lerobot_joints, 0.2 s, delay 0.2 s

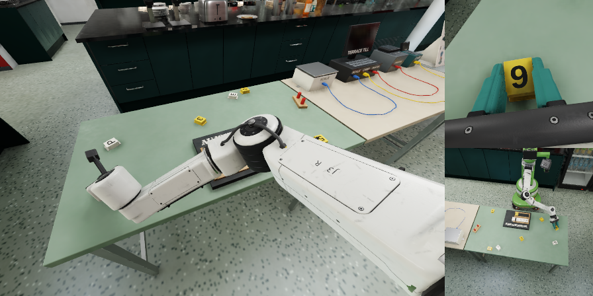R joints 10 73 -114 85 13 -48 -89, 955 354 23, 71 35 -61, 45 -89 0, 35. Torso joints 374. Base. Head -29 47. Camera 512 157 495, 60 -33 -73, -48 -87 0
{"j1.pos": 10.4, "j2.pos": 73.3, "j3.pos": -113.9, "j4.pos": 84.7, "j5.pos": 13.3, "j6.pos": -48.2, "j7.pos": -89.5, "grip.pos": 37, "t1.pos": 374.0, "forward.pos": 0.0, "left.pos": 0.0, "turn_left.pos": 0.0, "pan.pos": -29.0, "tilt.pos": 47.1}

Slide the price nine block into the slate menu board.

{"j1.pos": 12.1, "j2.pos": 78.6, "j3.pos": -113.4, "j4.pos": 90.9, "j5.pos": 17.7, "j6.pos": -51.4, "j7.pos": -89.6, "grip.pos": 27, "t1.pos": 373.6, "forward.pos": 0.0, "left.pos": 0.0, "turn_left.pos": 0.0, "pan.pos": -29.0, "tilt.pos": 47.1}
